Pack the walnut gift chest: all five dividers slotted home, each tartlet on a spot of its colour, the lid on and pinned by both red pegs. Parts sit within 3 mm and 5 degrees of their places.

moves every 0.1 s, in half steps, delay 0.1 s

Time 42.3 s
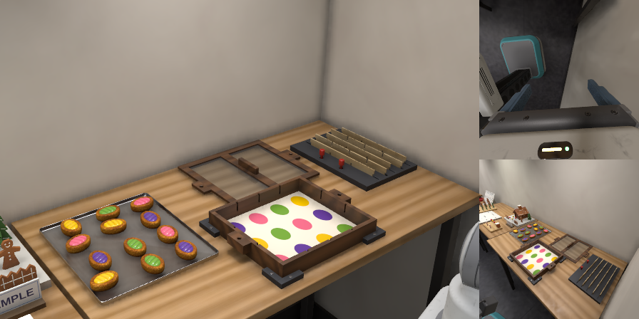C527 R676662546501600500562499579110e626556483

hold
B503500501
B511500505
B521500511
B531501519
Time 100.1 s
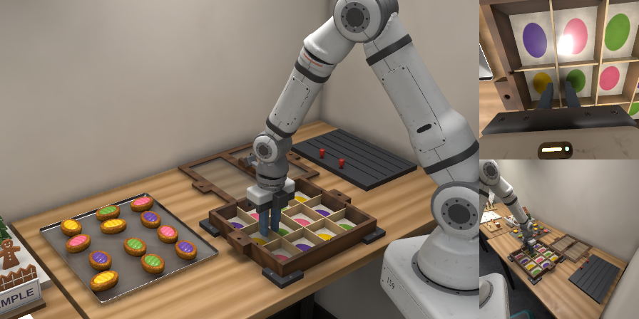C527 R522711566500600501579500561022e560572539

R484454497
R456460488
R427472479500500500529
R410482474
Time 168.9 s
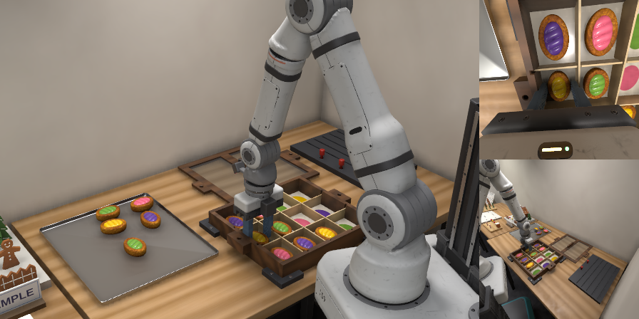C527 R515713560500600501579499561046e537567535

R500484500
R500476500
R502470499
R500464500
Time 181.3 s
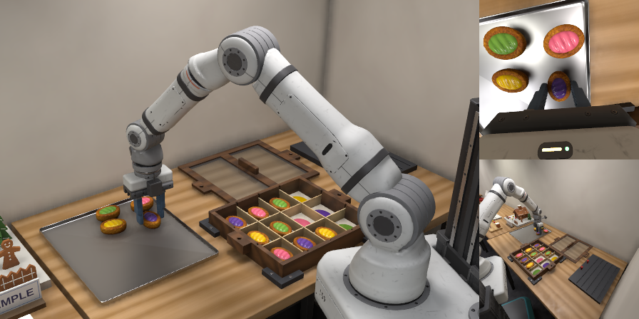C527 R449714583500600500584500554044e507594542

R500500500500500500497
hold
R500498500
R500490500500500500497
R500478500
R500464500
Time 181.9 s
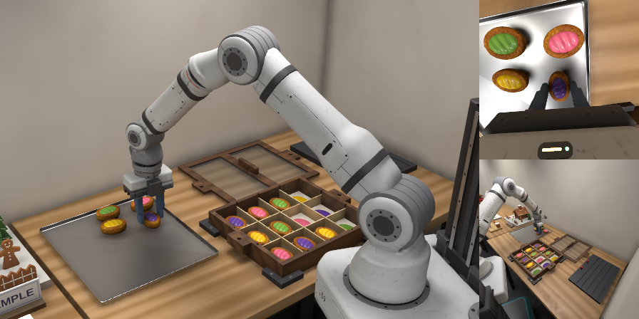C527 R449713583500600500584500554041e507594542

R504454501
R526450502500500500497
R553452505
R579462508500498500500
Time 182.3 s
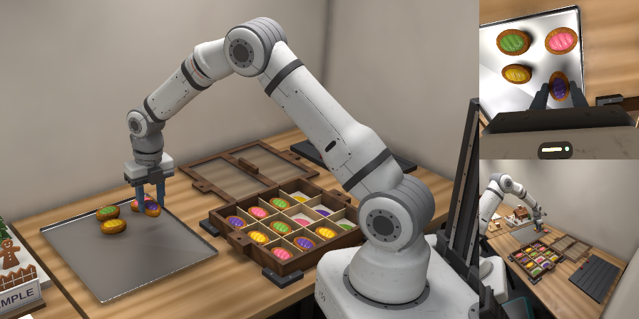C527 R451704583500600500584500554040e511588540

R594474509
R601482509500498500500
R603486511
R603490511499498498500
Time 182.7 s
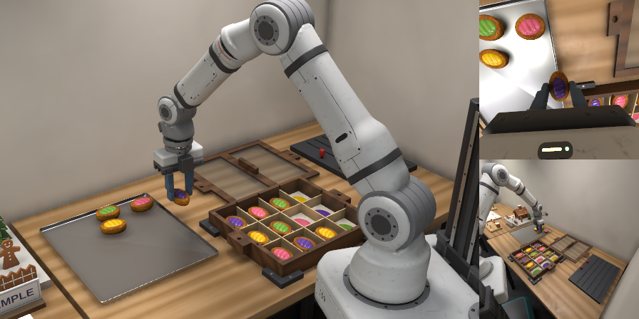C527 R471698585499600500584501555039e523577539

R601492511501496497500
R601496509
R603496509500498500500
R603498511500498500500
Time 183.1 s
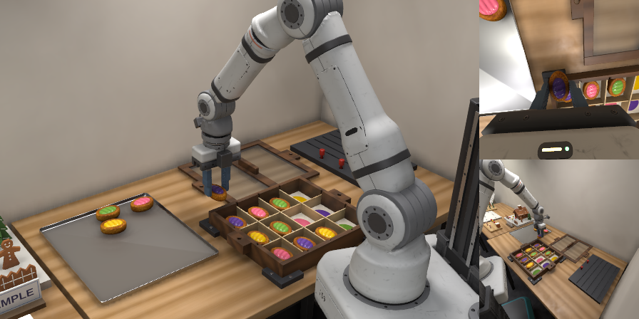C527 R493696587500600501582500557039e535570538

R603498511500498500500
R603500511
R603502511499498498500
R603504511499496498500
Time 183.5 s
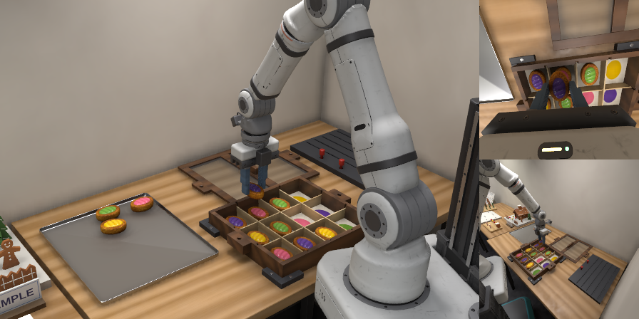C527 R516696589499600500582501558039e547565538

R601504509
R601506509502498499500
R601508511502498499500
R592512510
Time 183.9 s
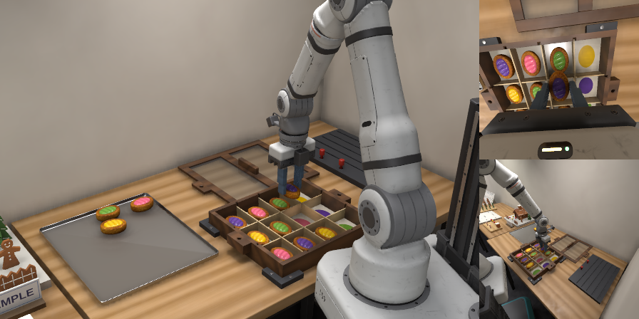C527 R538697591499600500580501559039e557563539

R579514508499498498500
R557512506
R535510503
R515506501502498499500
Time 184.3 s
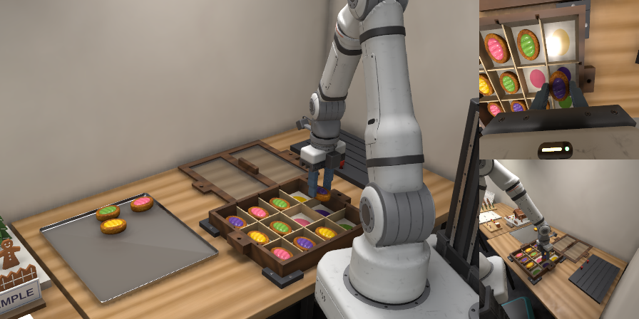C527 R555700592499600500580500561039e565563541

hold
hold
R499512503
R499528503
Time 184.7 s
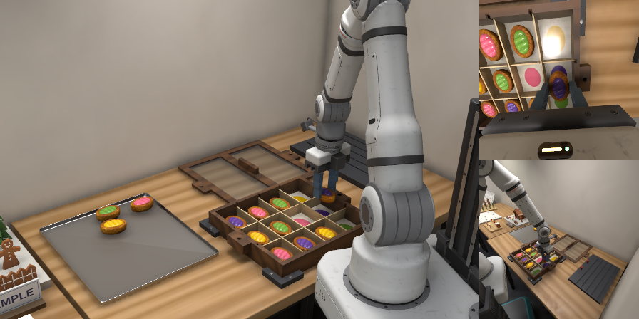C527 R557701592499600501579500561039e566563542

R499536503
R500538500
R500534500
R500528500
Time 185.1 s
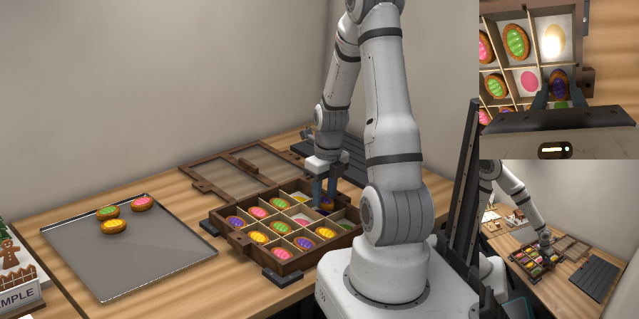C527 R557708593499600501579500561039e565567548

R500522500
R500514500
R500506500
R500502500
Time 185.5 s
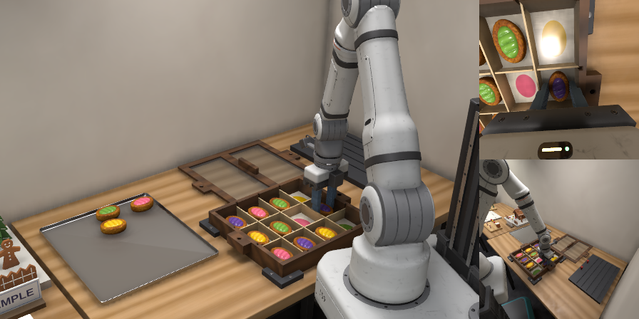C527 R557713593499600501579500561039e564570552

hold
hold
hold
R499500498500500500507
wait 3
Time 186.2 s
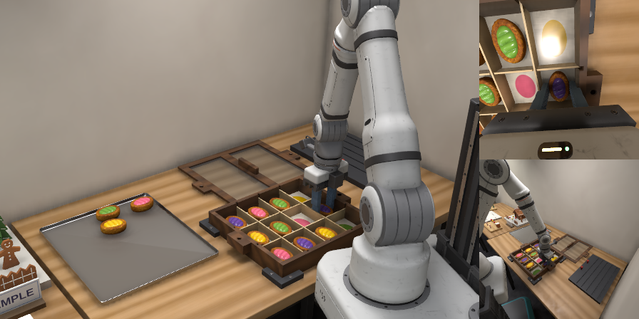C527 R557713592500600501579500561040e564570553

R500498500
R500492500
R500484500
R500476500
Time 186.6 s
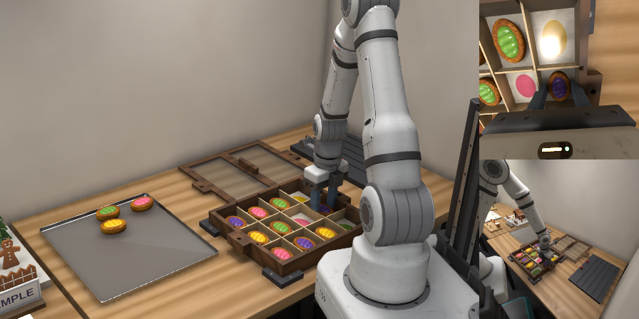C527 R557712592500600501579500561046e564570552

R500468500
R500464500
R494462500
R471464502500510500500
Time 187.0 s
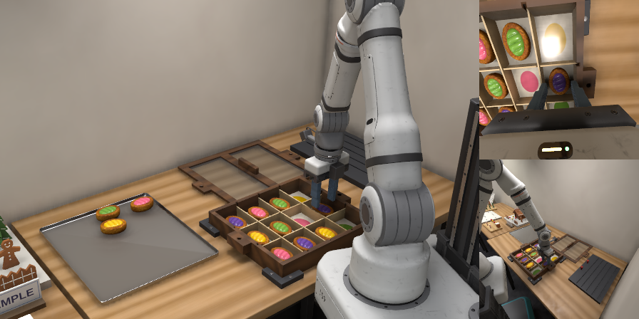C527 R557706592499600501579500561046e565566547

R444468505500520500505
R422480506499528498500
R407488507500534500500
R401494507498536501500
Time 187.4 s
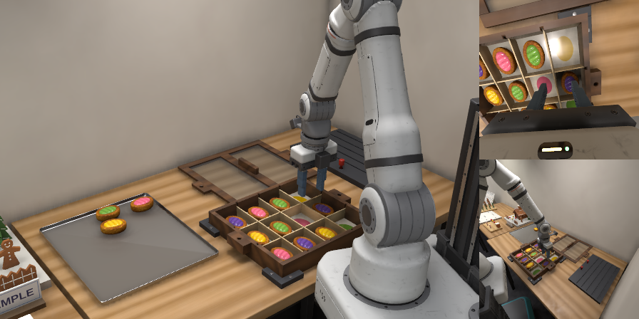C527 R547699593500600501586499550051e560564542

R401496507498536501500
R401498507500536500500
R400498505501536502500
R400500505501536502500
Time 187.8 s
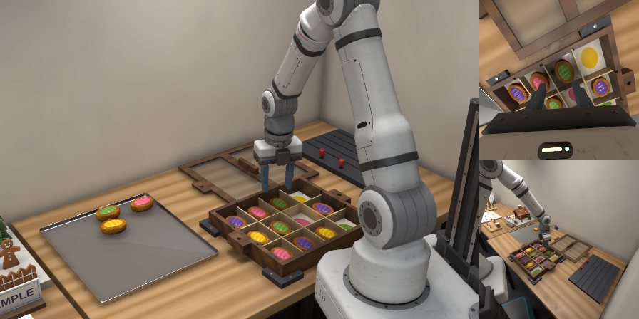C527 R525698595501600501597499525051e550567543

R401502507498536501500
R401504509498536501500
R401504507501536502500
R403504506501536502500
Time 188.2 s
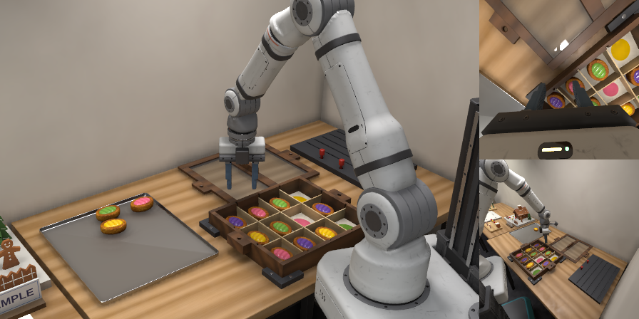C527 R503699597501600500600499498051e539572545

R403504506501536502500
R401506507500536500500
R401508507500536500500
R401508507501536502500
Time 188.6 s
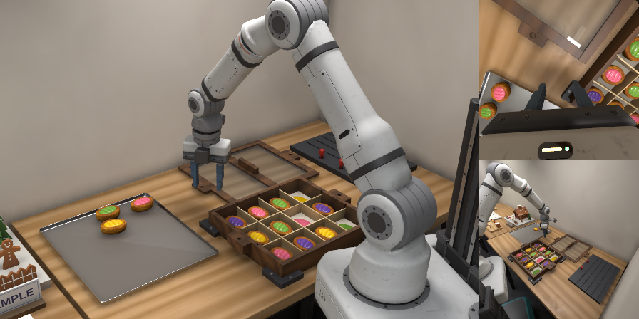C527 R481700599501600500596500471051e527579547

R403508506501536502500
R403510506500536500500
R403514506500536500500
R411516506501536502500
